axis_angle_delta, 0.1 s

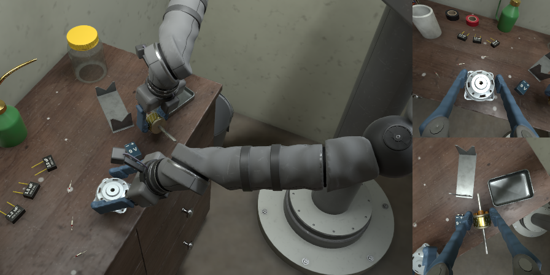R 640 -86 59, 9 -29 -95, -96 -28 -1, 42. L 791 58 55, 54 -50 -68, -67 -74 1, 70. Camera 826 583 884, -27 -55 -79, -91 41 2

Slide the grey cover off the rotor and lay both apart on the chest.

right position: -0.2 -0.1 -2.2; rotation: -0.99 -0.06 -0.13 6.1; gripper: 3.3
left position: 0.0 0.0 -2.9; rotation: 0.63 0.62 0.46 1.9; gripper: 6.0
